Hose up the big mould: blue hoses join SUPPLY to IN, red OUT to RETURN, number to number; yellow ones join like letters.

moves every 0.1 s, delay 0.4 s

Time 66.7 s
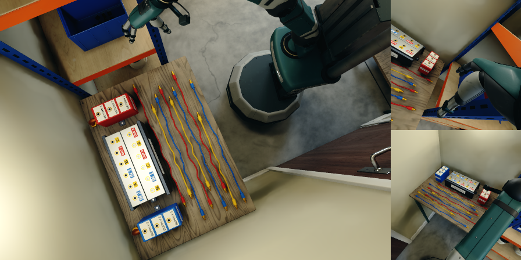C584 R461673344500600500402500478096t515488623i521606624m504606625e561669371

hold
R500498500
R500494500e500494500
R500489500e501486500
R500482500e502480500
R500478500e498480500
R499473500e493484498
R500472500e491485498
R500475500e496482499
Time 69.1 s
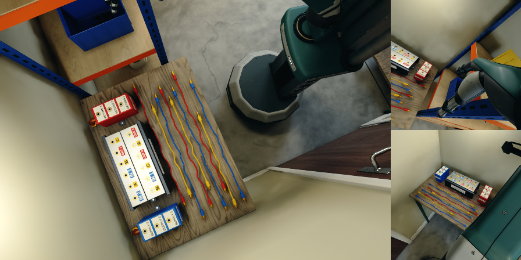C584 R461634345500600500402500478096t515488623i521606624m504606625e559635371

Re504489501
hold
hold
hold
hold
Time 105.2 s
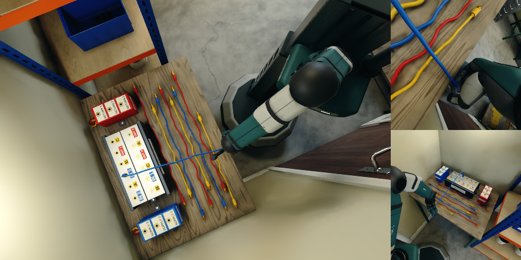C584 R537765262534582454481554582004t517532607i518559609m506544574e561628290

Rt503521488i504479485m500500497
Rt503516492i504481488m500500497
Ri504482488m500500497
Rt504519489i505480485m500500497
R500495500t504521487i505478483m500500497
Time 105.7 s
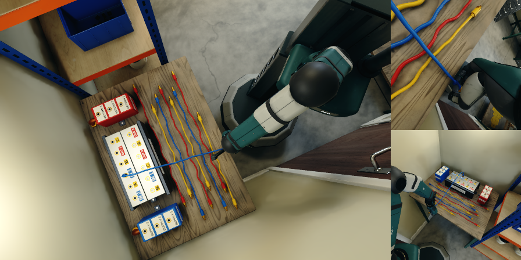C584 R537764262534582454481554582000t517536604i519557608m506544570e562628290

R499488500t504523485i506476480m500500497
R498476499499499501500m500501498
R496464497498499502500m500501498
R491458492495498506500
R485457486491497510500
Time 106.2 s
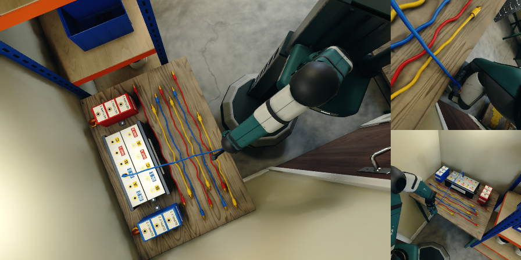C584 R537764262534582454481554582000t517536605i518557608m506544566e562627291

R480460482489496513500
R479463480488496514500
R479468480488496515500
R479473480488497515500
R479479480489497515500
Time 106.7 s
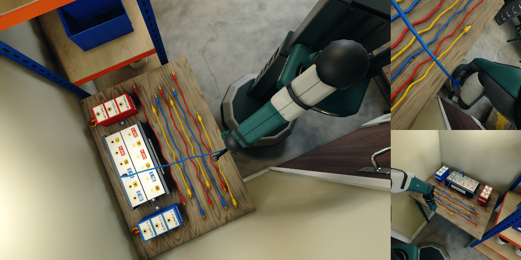C584 R533746258529581449474558577000t517536605i519558608m506545563e572617299

R479484480489496515500
R479489479489496515500
R479494480489497515500
R479498480489497515500
R479500480489497516500
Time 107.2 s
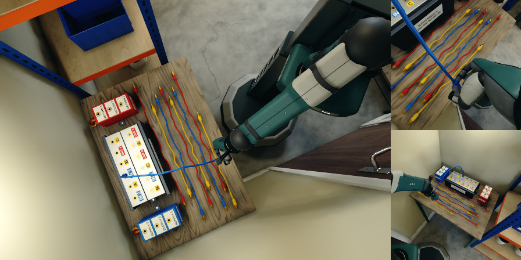C584 R522730247512574434453563562000t517536605i519558608m506545563e580612305

R479501480489497516500t504523486
R479501480489497516500
R478500480489498516500
R478498480489498516500
R478496480490498516500
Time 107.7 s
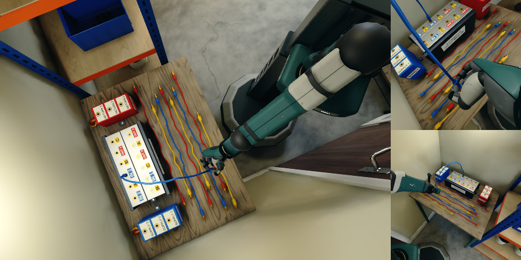C584 R511726237500563422435559548000t517536605i519558608m506545563e578613303

R478495480490498516500
R478494480490498516500
R478493479490498516500
R474493476490498516500
R470494472491499515500
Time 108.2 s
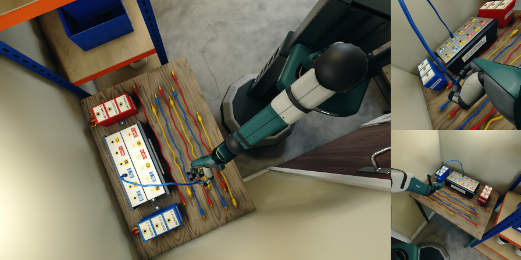C584 R498725225487543411416543533000t517536605i518558608m506545563e570620295

R465497468494499510500
R461500465497500505500
R460502464t505522487i506475479
R459504464500500500500
R459504464500500500500
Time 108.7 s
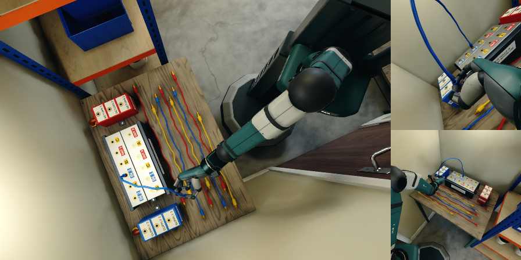C584 R485720212481523405406523524000t517536605i519558608m506545563e560631287

R459504465
R463505469
R468507474
R475508481
R483509487
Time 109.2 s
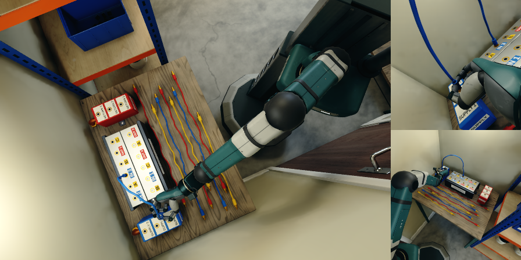C584 R465721192481519404404519522000t518536605i519557608m506545563e551648278

R490506494
R496503499
hold
hold
hold
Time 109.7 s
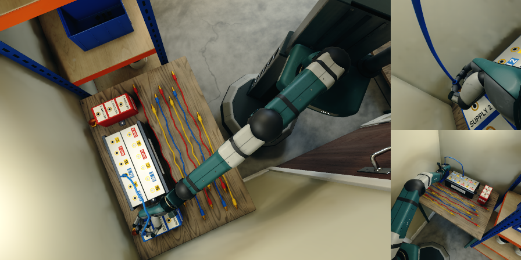C584 R451725179481519404404519522000t518536605i519557608m506545563e546667273

R500499500500500500500
hold
R500500499501500501500
R499501499504499504500
R498502499506498507500
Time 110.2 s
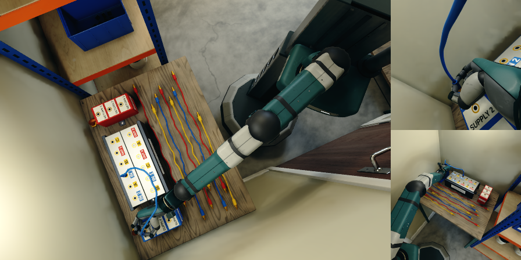C584 R449726178481519404404519522000t518536605i519557608m506545563e545669273

R498502499507497509500
R498502498508497510500
R499502498507497508500
R499501499505498506500
hold
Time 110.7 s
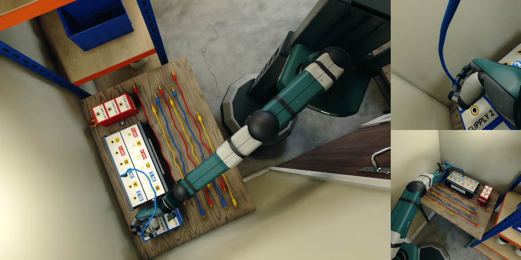C584 R449726178482523405403511521000t518536605i519557608m506545563e545670273

hold
R501500500500500500500
hold
Rt504522488i506475478
hold
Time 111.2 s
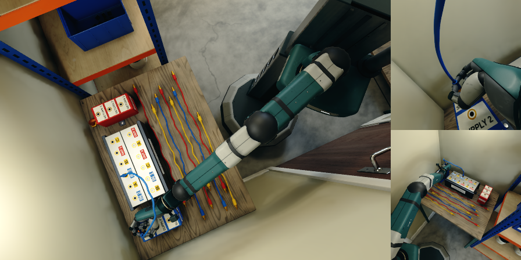C584 R448727177482530406402498518000t518536605i519557608m506545563e544672273

R500501500
R503503502501500499500
R504505503501500498500
R503505502
R500505500
R498504498
R497502497
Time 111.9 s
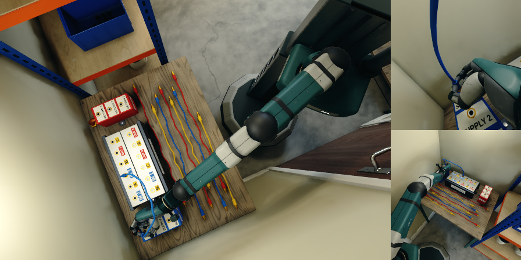C584 R449728178482530406402499518001t518535605i519557608m506545563e544672273

R497502496
R496502496
R497502497
R498502498
R500502499
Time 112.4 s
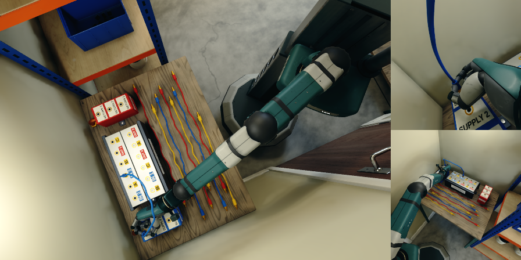C584 R449730178482531407402500518001t518535605i519557608m506545563e544673273

R502503501
R503504502
R503504502
hold
hold
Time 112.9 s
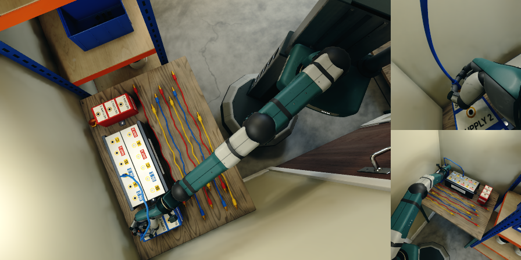C584 R448730177482531407402500518001t519535605i519556607m506545563e544675272

hold
hold
hold
hold
R500504499
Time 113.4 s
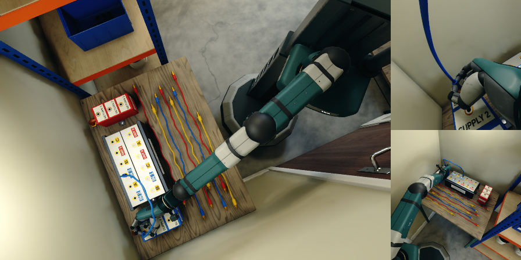C584 R448731177482531407402499518001t518535605i519556608m506545563e544674272

hold
R501505500
R502505501
R501506501
hold
hold
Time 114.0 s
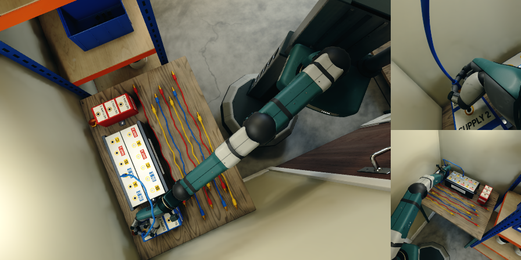C584 R448731177482531407402499518001t518535605i519556608m506545563e544675272

hold
hold
R500504500t503517492i504480484
R500503500t501506498i501492496
Rt500499500i500501500
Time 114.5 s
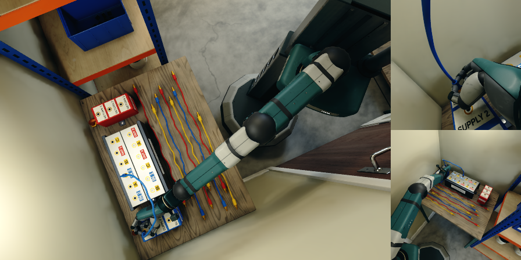C584 R448731177482531406402499518001t518535605i519557608m506545563e544675272

R501502500t500497500i500503500
R500500500t499495500i500504500
R500497500
R500493501500500499500i500502500
R500491502t500501500i499503499m500499504
R500492501499500499500t500501501i499503500m500499506
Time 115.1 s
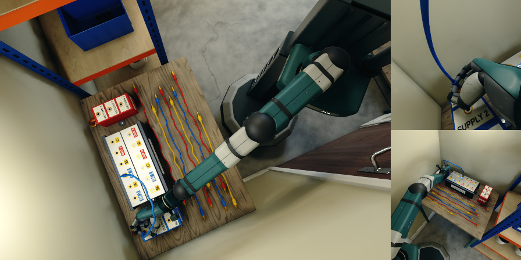C584 R449731178482531407402499518003t518533605i519559608m506545563e544675272

R499494501499500499500i499502500
R500496500m500500506
Rm500500506
R500500500500500500500
Rt500499500
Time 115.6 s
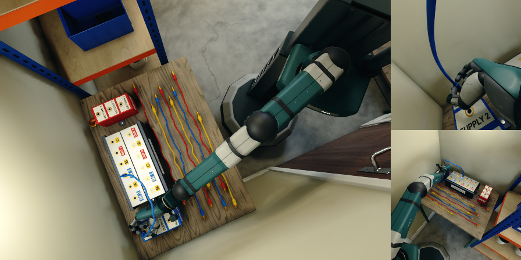C584 R449729178482531407402501519008t517530606i518563608m506544566e544672273

Rt500505500i500495500
Rm500500501
R500501500i501495500
Ri501495500
Rt500496500i501495500
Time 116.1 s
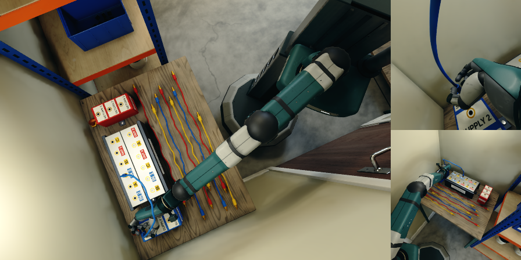C584 R448728178482531407402501519008t517530606i518564608m506544573e544671273

Rt500496500i501495500
Rt500502498i500496497
Rt501513494i502490493m500500497
Rt502520489i503484488
Rt502516492i503486491m500500497
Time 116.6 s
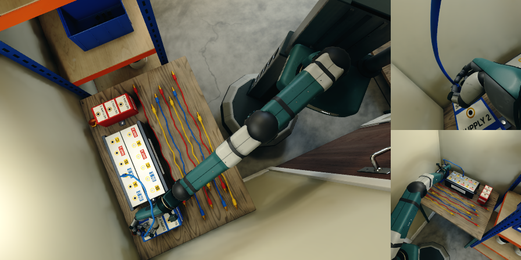C584 R448728178482531407402501519001t518534607i519557608m506543574e544671273

Ri501487492m500500497
Rt502517491i503484490m500500497
Rt503520488i504482487m500500497
Rt503523485i505479484m500500497
Rt504526482i506477481m500500497
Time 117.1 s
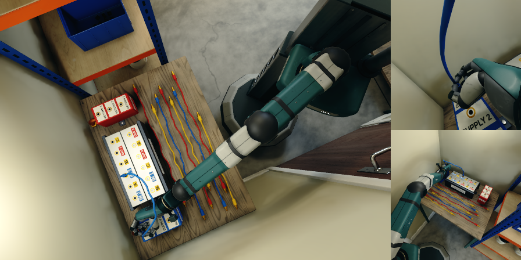C584 R448728178482531406402501519000t518537605i520553606m506544571e544672273

Rt504528479i506475478m500500497
Rm500500497
R499501500
R499501500500500499500t505527479i507474478m500501498
R499503500
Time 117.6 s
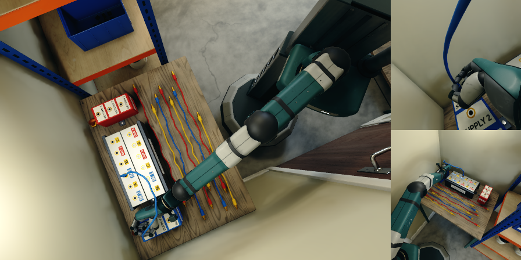C584 R448728178482531406402501519000t518538605i519553607m506544567e544672273

R500505500
R500509500
R500514500
R500518500
R501521500
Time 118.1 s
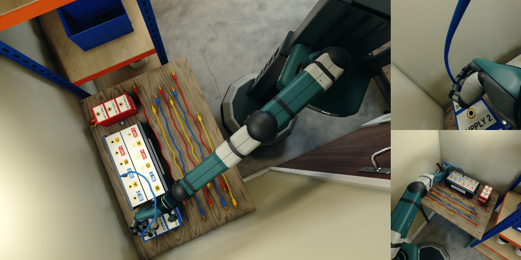C584 R448728178482531407402502519000t518538605i519553607m506544563e544672273

R501522500
hold
hold
hold
R501516499
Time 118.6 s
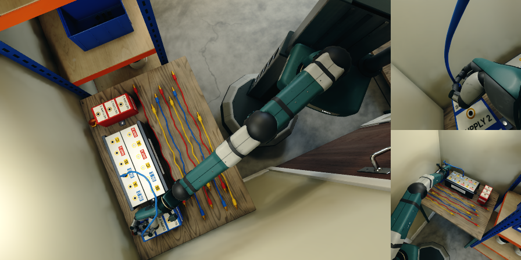C584 R448728178482530406402501519000t518538605i519553606m506545563e544674273

R500513498
R500515498
R501518498
R501521498
R501524498
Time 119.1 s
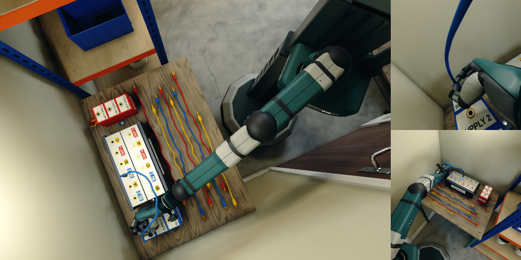C584 R448728178482530406402501519000t518538605i519553606m506545563e544674273

hold
R501520500
hold
hold
R501515500t504524482i506477482
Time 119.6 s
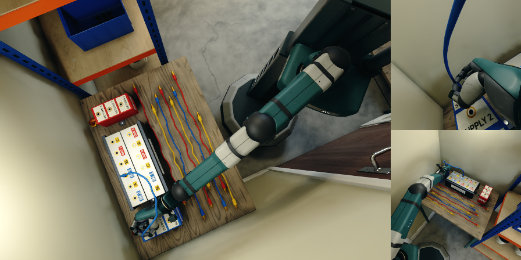C584 R448730177482530406402501519000t518538605i519553606m506545563e544676272

R501510500t501512493i502489493m500499505
R501504500t500497500i499506500m500500506
R501500500t500490503i498512501m500498508
R500499500t499488503i497514501m500499507
R500498500t499489503i498511501m500500502
R501494505t499497500i499503501m500500502
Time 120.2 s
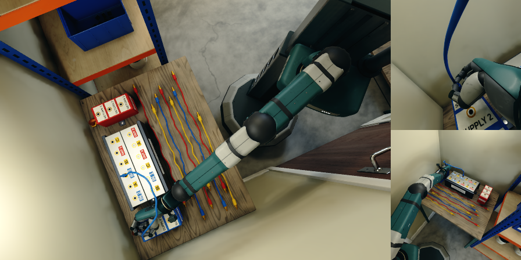C584 R448730177483531407402502519000t518538605i520553606m506544565e544675272

R504490511500501500500t500501499i500499500m500501502
R511486520500501500500
R520485528500501500500
R531486533
R538489536
